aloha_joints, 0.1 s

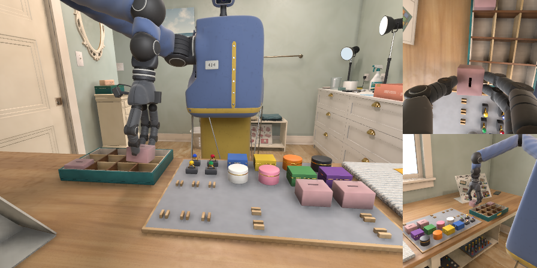R joints 117 35 -121 119 -71 4 -11, 691 -200 876, 11 -9 -99, -99 -2 -11, 51, tips 0 -37 176, 15 37 178, -15 37 178. Torso joints 586. Base. Camera 1246 64 1059, -95 -15 -26, -15 99 -2
[2.038, 0.620, -2.111, 2.082, -1.244, 0.078, -0.191, 0.34, 0.000, -0.037, 0.176, 0.015, 0.037, 0.178, -0.015, 0.037, 0.178, 0.586, 0.000, 0.000, 0.000]

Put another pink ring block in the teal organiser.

[2.062, 0.701, -2.145, 2.121, -1.262, 0.035, -0.240, 0.24, 0.000, -0.015, 0.170, 0.015, 0.020, 0.174, -0.015, 0.019, 0.174, 0.586, 0.000, 0.000, 0.000]
